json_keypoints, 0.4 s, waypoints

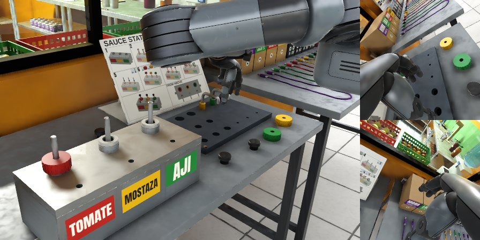R 432 -396 466, -1 0 -100, 90 -43 -1, 96, tips 17 -13 122, 29 106 123, 6 107 125, -18 107 121. L 390 -8 151, 0 0 -100, -16 99 0, 70, tips 17 -3 124, 28 -90 125, 6 -90 124, -13 -41 67. Base. Camera -67 907 543, 51 -74 -43, -82 -58 3
{"right": {"points": [432.7, -396.7, 586.4, 379.5, -371.6, 466.8, 484.3, -421.2, 466.0], "thumb": [16.9, -12.7, 121.9], "index": [29.1, 106.0, 123.5], "middle": [5.6, 107.0, 124.6], "ring": [-18.0, 106.8, 121.1]}, "left": {"points": [390.1, -8.7, 270.6, 382.4, 36.0, 150.7, 397.0, -53.0, 150.5], "thumb": [17.2, -3.3, 123.9], "index": [27.5, -90.0, 125.0], "middle": [5.6, -90.0, 124.3], "ring": [-13.1, -40.6, 66.5]}, "base": [0.0, 0.0, 0.000]}

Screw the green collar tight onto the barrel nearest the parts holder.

{"right": {"points": [432.5, -396.6, 586.5, 379.3, -371.4, 466.9, 484.1, -421.0, 466.1]}, "left": {"points": [289.4, -121.1, 202.6, 279.5, -76.2, 82.8, 299.1, -164.6, 82.3], "thumb": [17.3, -3.1, 123.8], "index": [27.3, -90.3, 125.0], "middle": [5.6, -90.2, 124.3], "ring": [-13.3, -40.6, 66.6]}}
